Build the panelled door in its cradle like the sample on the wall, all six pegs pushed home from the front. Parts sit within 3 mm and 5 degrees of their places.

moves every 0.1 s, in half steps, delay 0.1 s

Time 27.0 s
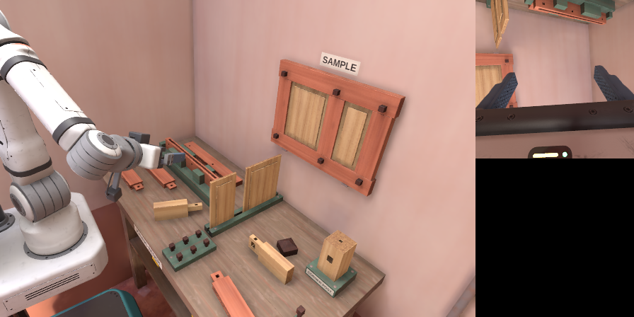C532 R456600414528545585405500531110e371533412

hold
R501502504498498499500
R501506513498494501500
R503514528493488504500
R505524543488480507466
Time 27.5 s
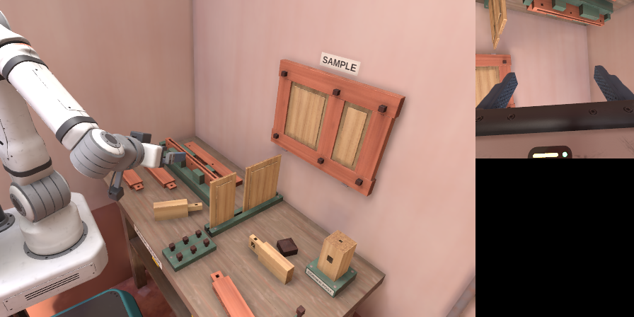C532 R456601416525546585404500529110e371533412

R503532557484474506500
R500536566481470507500
R499538572479470507500
R496538574478470506500
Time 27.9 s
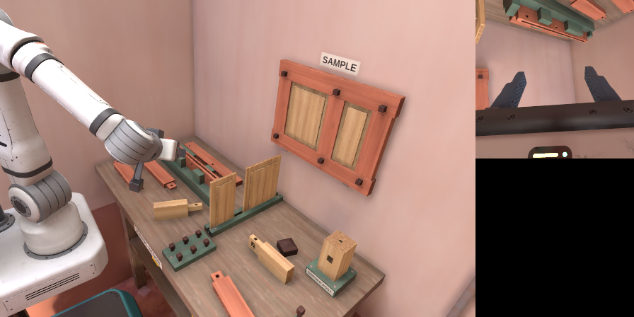C532 R457607428507557582401497510079e374533409

R491536572474470503500
R486534573472472503500
R480532571471474500500
R478532571469476498500
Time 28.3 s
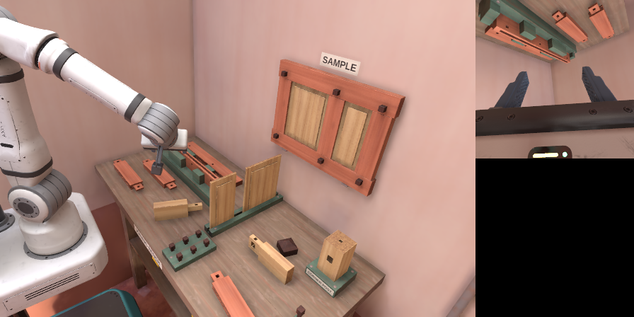C532 R455615443489571569401494491076e377533408

R473530569468476495500
R469530568469478493500
R465530565469478493500
R462530564469480492500
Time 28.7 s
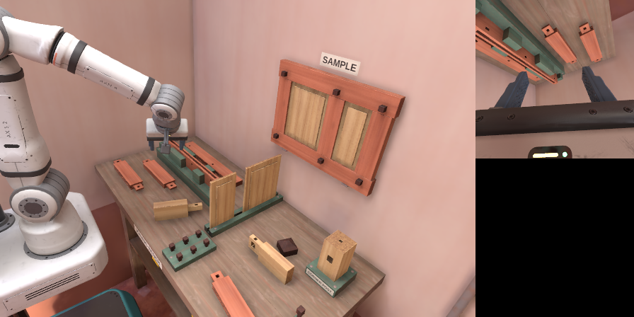C532 R449622457482585549403494475076e377533409

R460530564468480487500
R456530563469482485500
R454532560469482483500
R457536557472482482500
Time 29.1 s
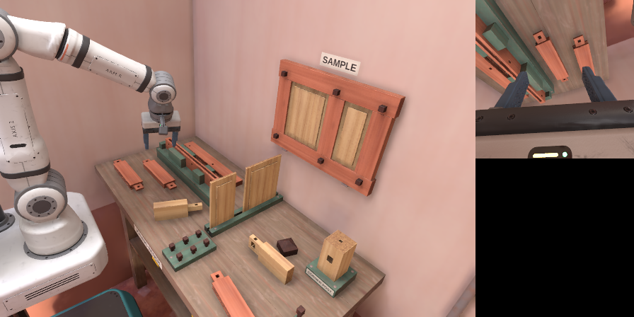C532 R440628470485596526407495464076e378533410

R462542554472482480500
R467548551472482480500
R473558546470482479500
R479564540470484479500
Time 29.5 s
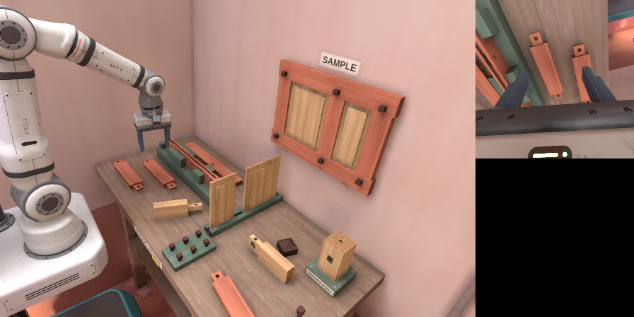C532 R433637480497600504412500452076e382533415

R484572535472484482500
R488576530472484482500
R493578525472484482500
R497576520476486483500
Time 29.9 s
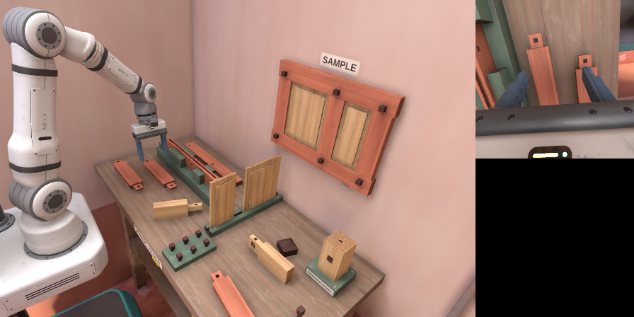C532 R430652487512598483418500442076e388536430

R499564512483488487500
R501546502490492491500
R501524498
hold
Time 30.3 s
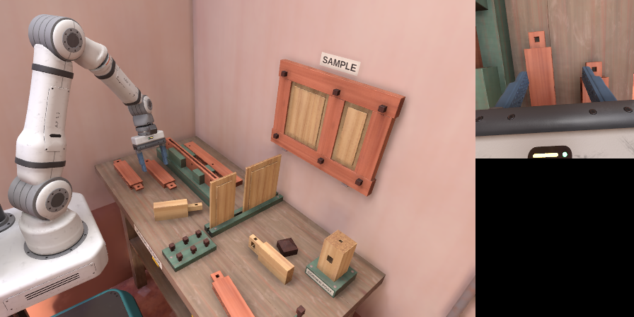C532 R430664489522594473423500436076e392541445

hold
R502500501
R505504504
R512510509
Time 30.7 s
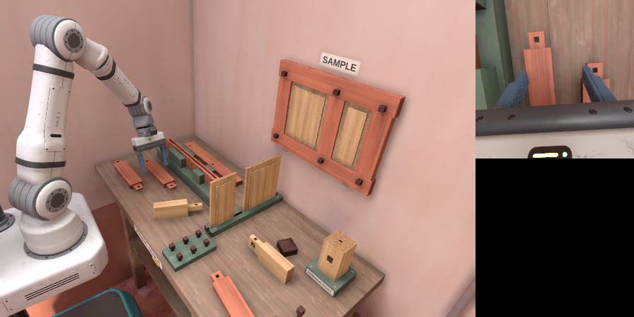C532 R430664489522594474423500437076e392542446

R518518517
R524526519
R520536510
R516544496
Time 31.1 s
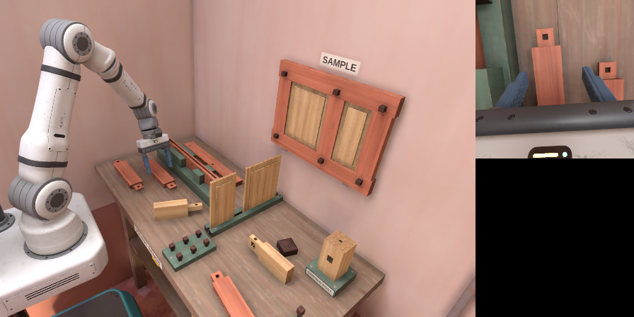C532 R434669492522594474423500437076e395544450

R512548487
R510546486
R507534489
R504522493
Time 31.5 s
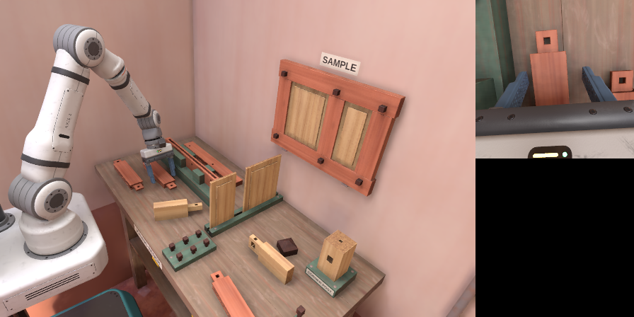C532 R436678490522594474423500437076e399548456

R503510497
hold
hold
R500498500500500500460
R500500500500500500460
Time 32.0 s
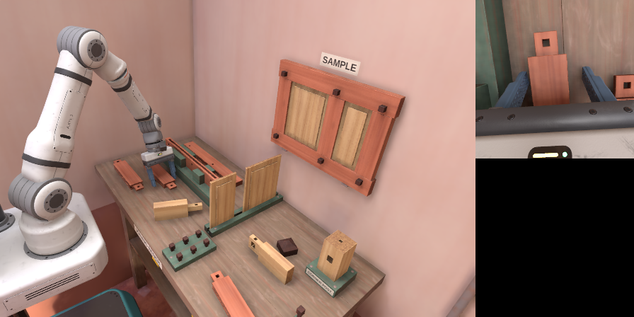C532 R437680490522594474423500437076e400549457

R500500500500500500460
R500500500500500500460
R500500500500500500460
R499500498500500500460
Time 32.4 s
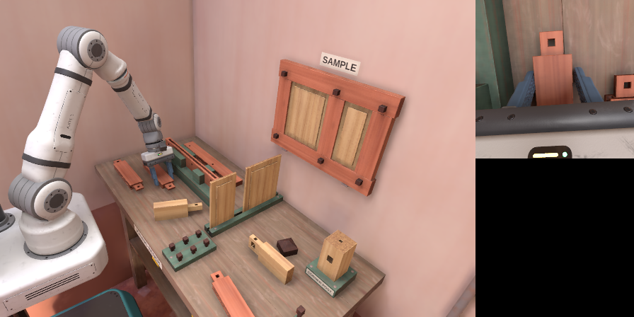C532 R437680490522594474423500437054e400549457

R501500498500500500490
R500500500500500500490
R500500500500500500490
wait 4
R498488501502500501500
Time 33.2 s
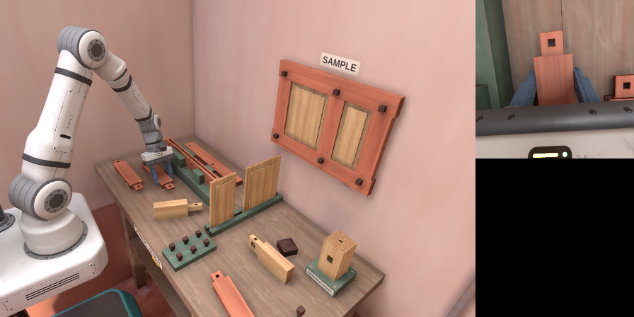C532 R437680490522594474423500437050e400549457

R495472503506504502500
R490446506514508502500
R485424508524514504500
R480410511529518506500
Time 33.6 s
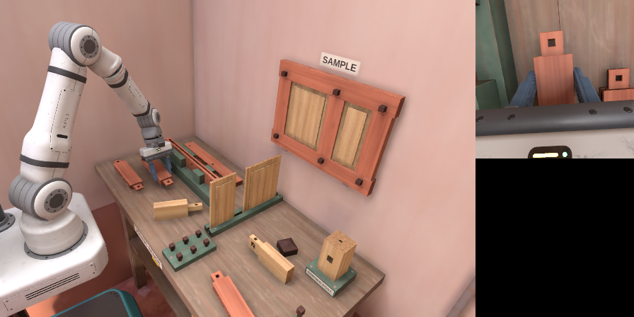C532 R436673490520596479420503440050e398546453

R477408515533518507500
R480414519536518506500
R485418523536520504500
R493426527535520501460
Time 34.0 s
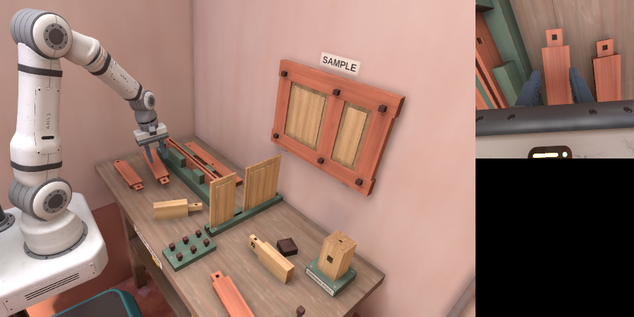C532 R431655494515599500413513452040e390537434

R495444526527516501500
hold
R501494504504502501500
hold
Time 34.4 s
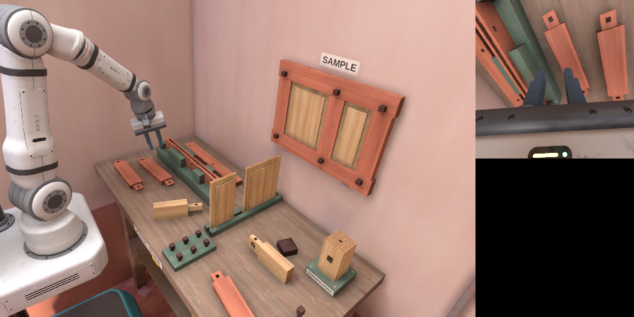C532 R430646498515598514409519463026e385535424

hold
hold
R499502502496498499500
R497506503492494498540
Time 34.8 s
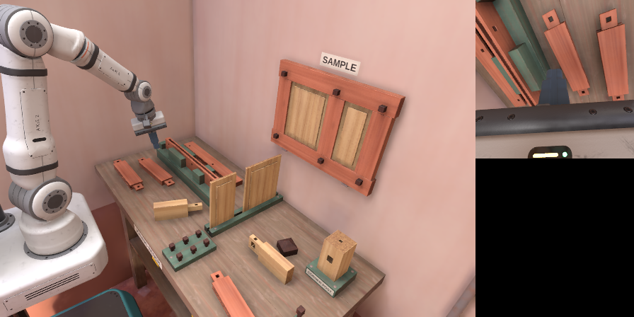C532 R431646498515598514409519463000e385535424

R494512507486490498540
R491518510478486496540
R491526512472482496540
R493534511468478495540
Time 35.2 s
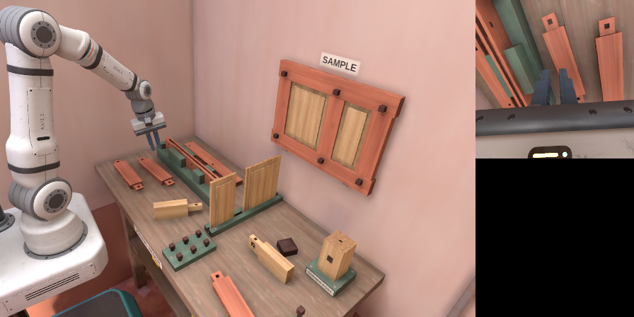C532 R429649499516599503413516454016e386536429

R501546504468476495540
R506556502468478495533
R509564496470480496500
R514564494474482495500
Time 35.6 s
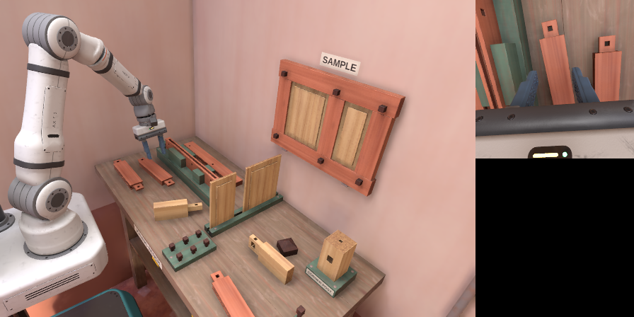C532 R429657500519597486421507440048e390540443

R513552491484486498500
R508536492492492498500
R504518495
hold
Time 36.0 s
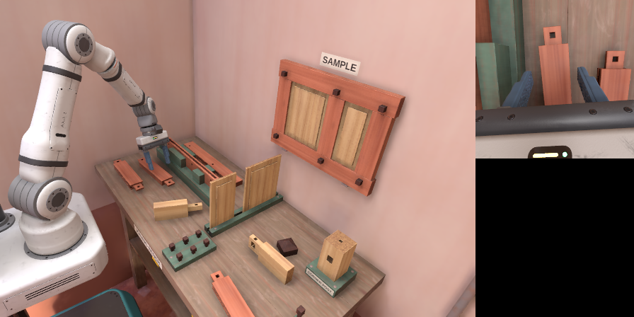C532 R432668498524594476427500431063e394545453

R500500500500500500500
hold
R501500498
R503510497
R506522493
R511542489
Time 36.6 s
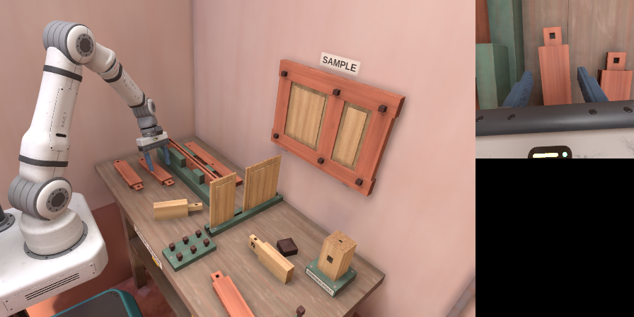C532 R432669498524594476427501431063e395546454

R514552485
R512546487
R507530491
R503514497
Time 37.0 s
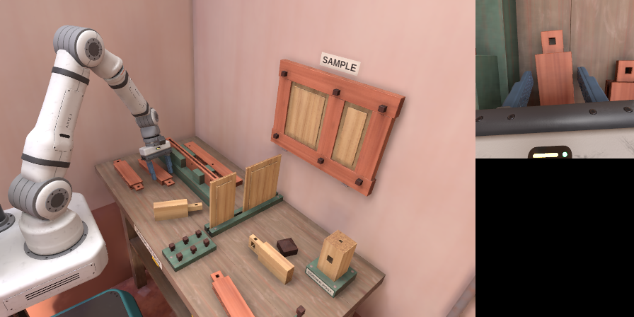C532 R435678496524594475427500431063e398549459

hold
R500500500
R498498499500500500460
R500498500500500500460
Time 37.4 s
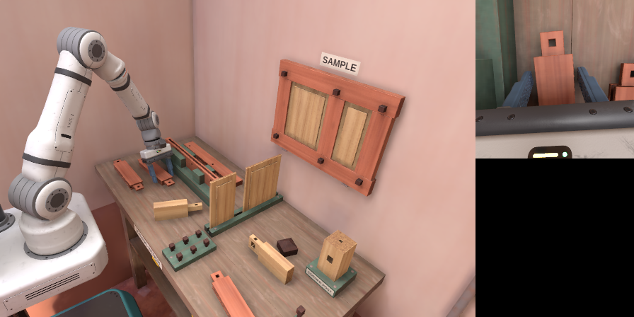C532 R435680495524594476427500431063e399550460

R500500500500500500460
R501500498500500500460
R501500498500500500490
R500500500500500500490
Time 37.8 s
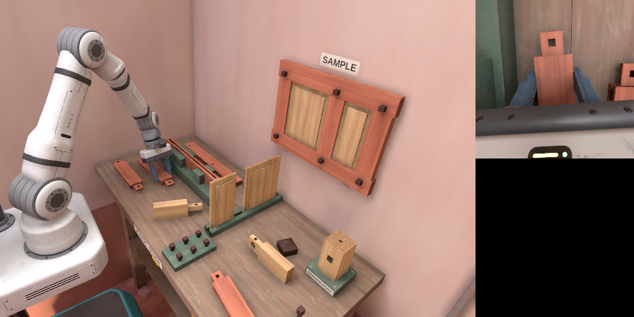C532 R435680495524594476427500431050e399550459

R500500500500500500490
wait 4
R498488501502502501500
R494472500506504502500
R485446502513510506500
R478424504521514508500
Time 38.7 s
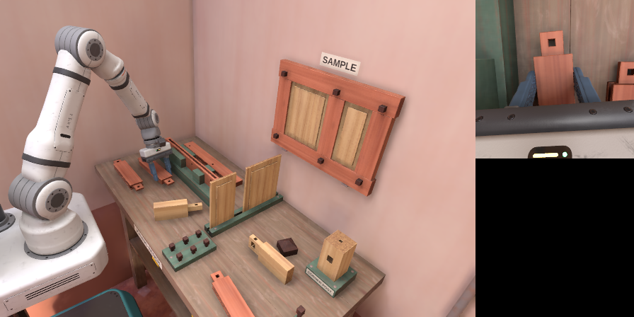C532 R434678495523594477426501432050e398549457

R473412507529518508500
R471410509533520509500
R473414513535522508500
R480418519535522508500
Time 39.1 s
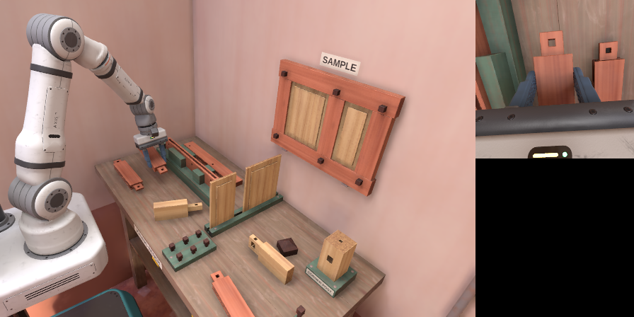C532 R429661496516598492419509442050e391540441

R485424523536522506500
R493426527536522504500
R500432531535522501500
R505436535535522501500
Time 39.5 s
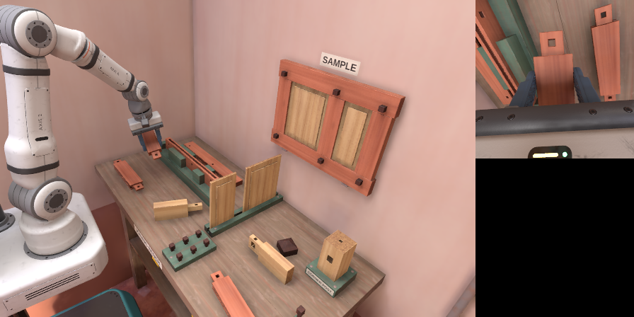C532 R426646501513598515410518459050e384535425

R508442538535520501500
R508446538537520502500
R509452536537520502500
R509454536537520502500
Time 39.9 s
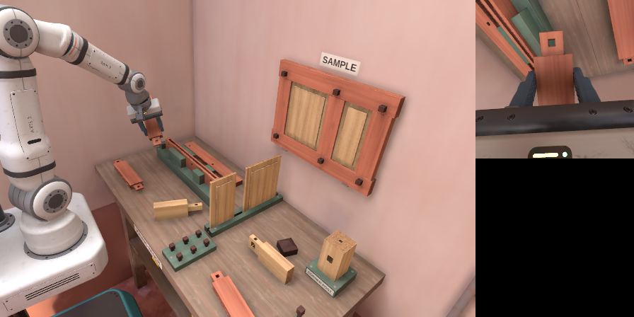C532 R427634508516592536406525478050e380533416

R509460536537520502500
R511462536536522504500
R511466534536522504500
R511470534535524501500
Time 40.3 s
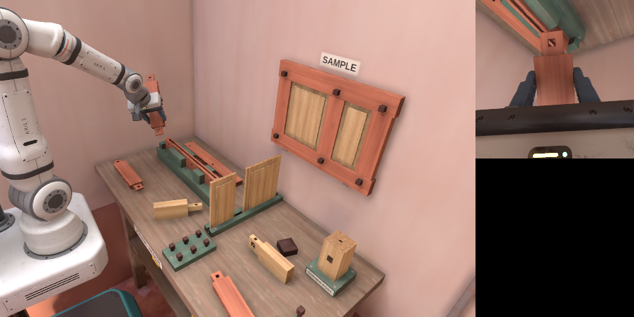C532 R429625516521580556403526499050e378533412

R510476532533524501500
R509478534533526501500
R510484532532528498500
R510488532530528496500
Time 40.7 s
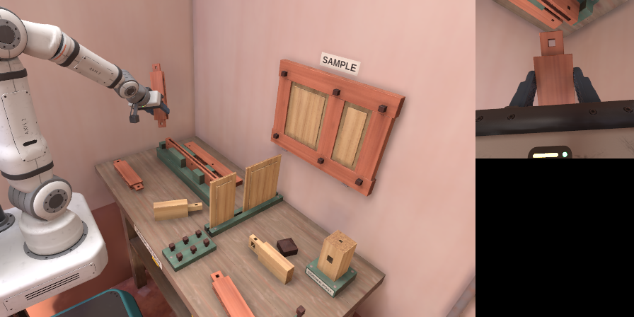C532 R432620523531566569405522522050e378533412

R509496529528530495500
R509504527528532497500
R510516525525534499500
R512528526523534500500
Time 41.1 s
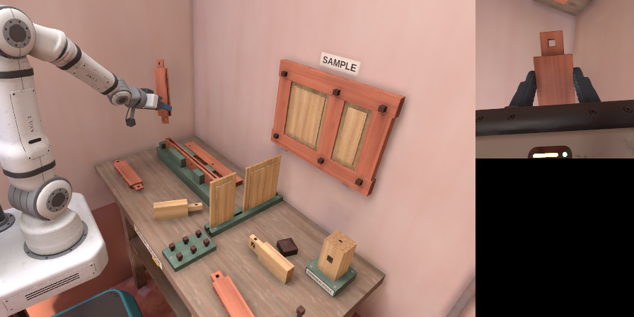C532 R434619529547550572413517546050e379534418

R512544524522534502500
R510556524522534502500
R507566519518532501500
R505566514516528500500
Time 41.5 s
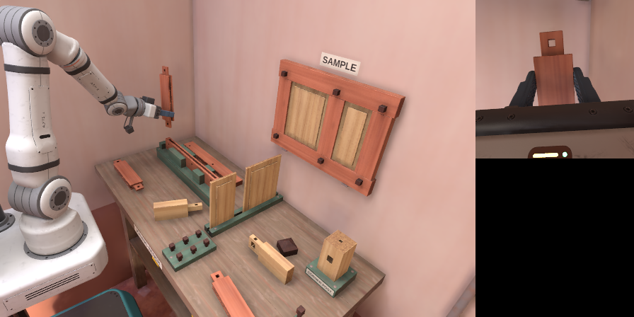C532 R436628534564540566426507567050e383536434

R502554507513520499500
R501538502506512500500
R500518500
hold
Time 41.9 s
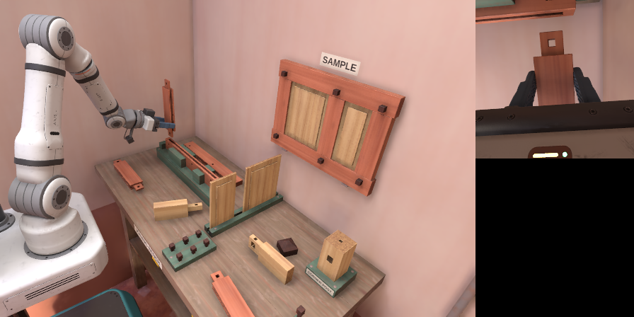C532 R437638536573535559437500578050e384542450

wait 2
R500500500
R498504499
R496512501502500499500
R496516501
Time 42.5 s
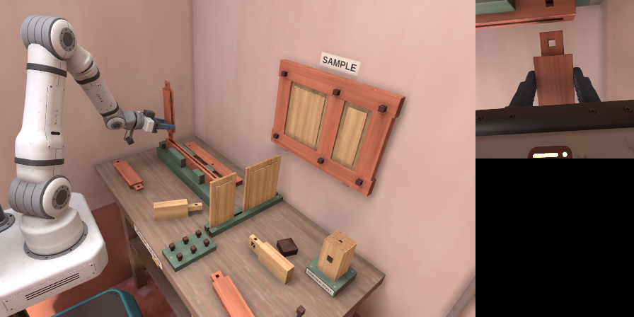C532 R437640536574535558438500578050e384543451

R498516499
R500512500
R502508501
R502508501
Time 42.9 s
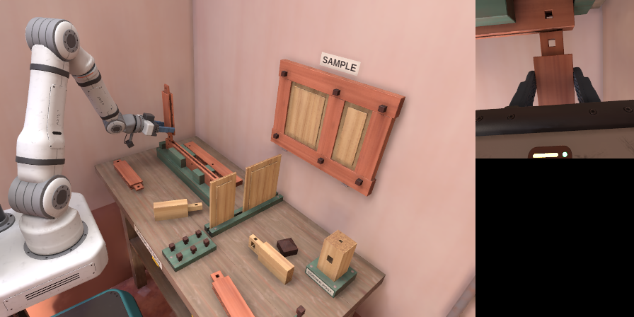C532 R436643536574534558438500578050e384544454

R499506498
R499508498
R500508500
R500510500
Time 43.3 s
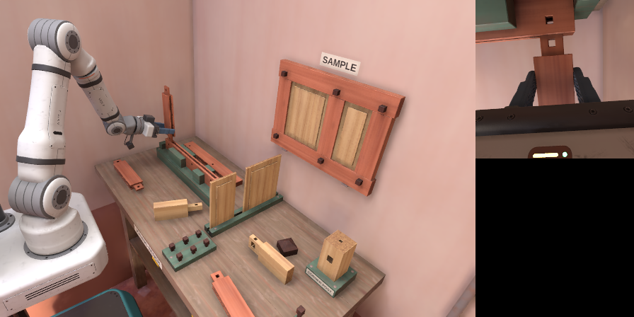C532 R436645536574534558438500578050e385545455

R499508502
R498510501
R500516500
R500522500
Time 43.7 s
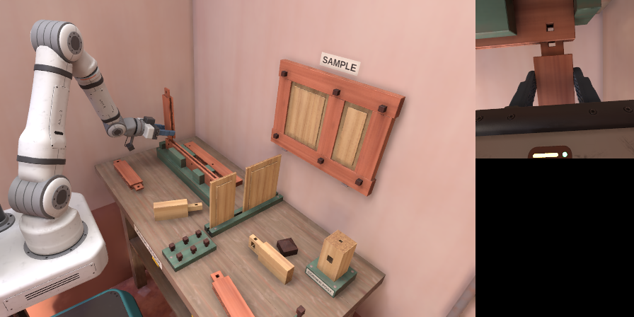C532 R436647536574534558438500579050e385546457

R500524500
R499516498
R499508498
hold
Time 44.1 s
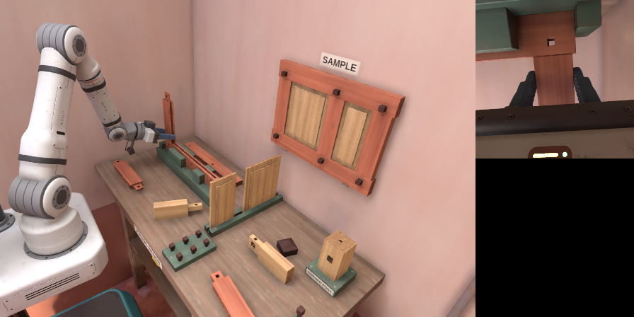C532 R436651536574534558438500578050e386548461

R500504500
hold
R500506500499500502510
R500506500499500502508
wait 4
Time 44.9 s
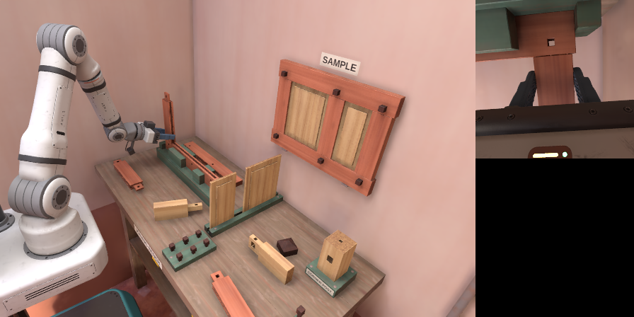C532 R436651536574533559438500578050e386548461

hold
R500498500500500500500
R497496495500500500512
R492496492
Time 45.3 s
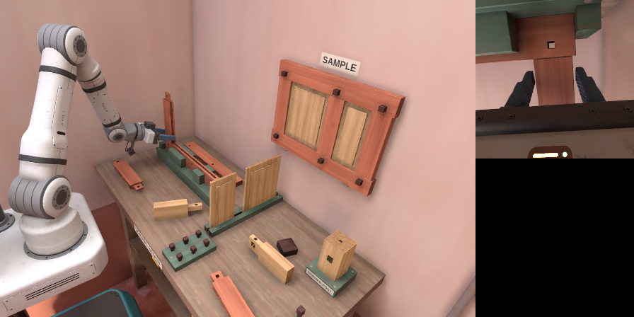C532 R436652536574534558438500578058e386549461

R481492485
R469488477
R460490470
R458492466
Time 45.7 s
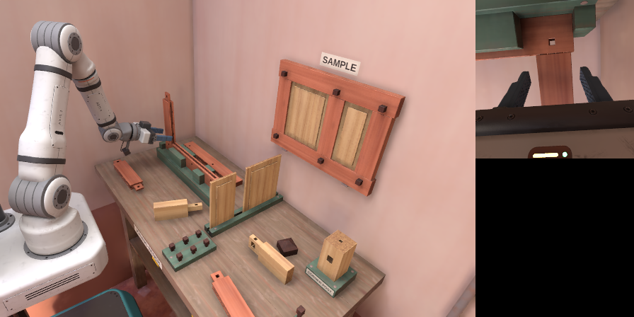C532 R432650532574534559438500578070e384547459

R462496471
R473498478
R485500488
hold
